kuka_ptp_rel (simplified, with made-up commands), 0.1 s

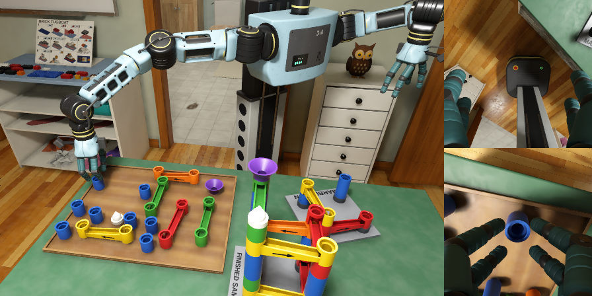R joints 83 117 -117 49 -64 68 -46, 27 -775 72, 0 0 -100, -88 47 0, 27, tips 18 -22 131, 19 21 131, -19 21 131, -19 -21 131. L joints 111 36 -91 105 -71 97 -20, 423 101 305, 0 0 -100, 0 -100 0, 112, tips 19 66 131, 19 -66 131, -19 -66 131, -19 66 131. Torso joints 690. Base. Camera 867 -847 661, -70 45 -55, 54 84 1

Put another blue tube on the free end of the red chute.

R: PTP_REL {A1 0.04, A2 -0.09, A3 -0.02, A4 -0.14, A5 0.02, A6 0.05, A7 -0.03}
R: GRIP(27.1)
